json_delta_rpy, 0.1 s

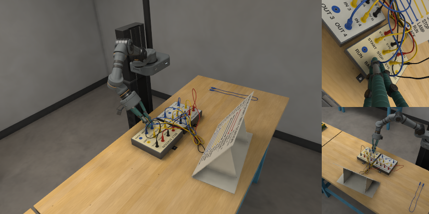R 495 -508 73, 59 15 -79, 77 18 61, 14. Base. Camera 1163 -1201 832, -53 64 -56, 79 61 -5

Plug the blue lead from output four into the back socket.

{"arm": {"position": {"x": 0.3, "y": -0.1, "z": 0.1}, "rotation": {"roll": 0.0, "pitch": 0.3, "yaw": 0.0}, "grip": 0.19}}
